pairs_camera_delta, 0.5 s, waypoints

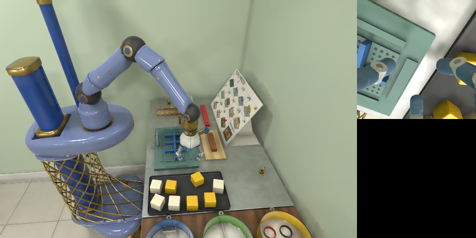R 50 170 983, 1 77 63, 1 63 -77, 56, tips 0 -37 147, 31 18 147, -31 18 147. Base. Camera 817, -2 -80 -60

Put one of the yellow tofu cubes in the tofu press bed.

position x=+34 y=+54 z=-67 rotation rx=-2.3 ry=+3.0 rz=+1.3 grip=+4 thumb thumb_x=+0 thumb_y=-1 thumb_z=+0 index index_x=+2 index_y=+1 index_z=+0 middle middle_x=-2 middle_y=+1 middle_z=+0 | base forward=+0 left=+0 turn_left=+0.0
